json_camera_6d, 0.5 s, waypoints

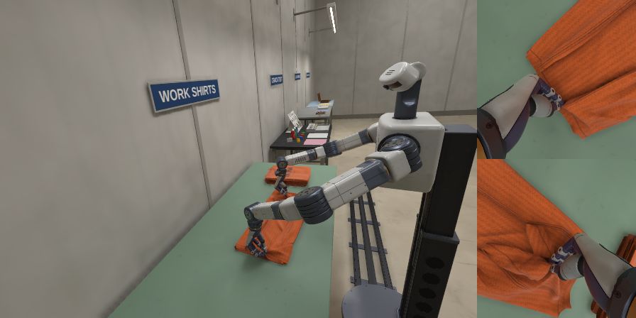R 321 238 1461, 60 80 0, -65 49 58, 0, tips 15 37 125, 22 48 125, 5 47 125, -12 47 122, -28 49 109. L 123 434 1023, 59 81 0, 66 -49 -57, 0, tips 12 -44 124, 22 -49 125, 3 -50 126, -13 -47 122, -28 -49 109. Base. Camera 795, -11 -94 -33
{"right": {"position": [0.321, 0.238, 1.461], "rotation": [-0.465, 0.343, -0.816, -0.655, 0.487, 0.578], "gripper": 0.000, "thumb": [0.015, 0.037, 0.125], "index": [0.022, 0.048, 0.125], "middle": [0.005, 0.047, 0.125], "ring": [-0.012, 0.047, 0.122], "little": [-0.028, 0.049, 0.109]}, "left": {"position": [0.123, 0.434, 1.023], "rotation": [0.464, -0.340, 0.818, 0.658, -0.486, -0.575], "gripper": 0.000, "thumb": [0.012, -0.044, 0.124], "index": [0.022, -0.049, 0.125], "middle": [0.003, -0.050, 0.126], "ring": [-0.013, -0.047, 0.122], "little": [-0.028, -0.049, 0.109]}, "base": [0.000, 0.000, 0.000]}

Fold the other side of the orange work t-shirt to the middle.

{"right": {"position": [0.319, 0.238, 1.462], "rotation": [-0.465, 0.344, -0.816, -0.656, 0.485, 0.579], "gripper": 0.000, "thumb": [0.018, 0.067, 0.111], "index": [0.019, 0.033, 0.117], "middle": [0.005, 0.041, 0.121], "ring": [-0.012, 0.049, 0.122], "little": [-0.028, 0.051, 0.110]}, "left": {"position": [0.121, 0.434, 1.024], "rotation": [0.464, -0.339, 0.818, 0.660, -0.484, -0.575], "gripper": 0.000, "thumb": [0.018, -0.071, 0.110], "index": [0.019, -0.033, 0.117], "middle": [0.004, -0.042, 0.121], "ring": [-0.013, -0.049, 0.122], "little": [-0.028, -0.051, 0.110]}, "base": [0.000, 0.000, 0.000]}
